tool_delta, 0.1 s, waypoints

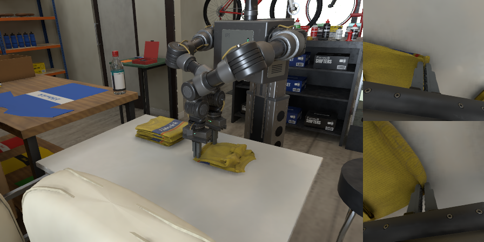R 132 540 1095, 0 100 0, -64 0 77, 7. L 49 539 971, 0 100 0, -84 0 55, 4. Base. Camera 560, -1 37 93, 100 3 0

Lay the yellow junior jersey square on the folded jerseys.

R499500499499499501499 L501499499500500501496 B500500499
